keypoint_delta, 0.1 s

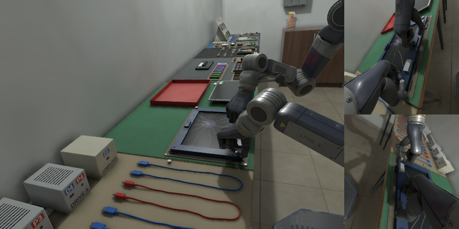R 219 424 736, 5 100 6, -69 7 -72, 17, tips 17 24 107, 17 68 106, 6 44 74, -10 40 66, -21 39 60. L 155 430 582, -1 100 0, 43 0 -90, 1, tips 17 -35 106, 19 -58 109, 7 -45 62, -10 -43 56, -22 -42 51. Base. Camera 444, -4 42 90, 100 10 0

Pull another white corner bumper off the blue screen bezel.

R499511498509499509502502502t500499500i498509506m500500500r500500500l501500499 L500496500498500504502500496t502483490i504518487m500500500r500500500l501500500
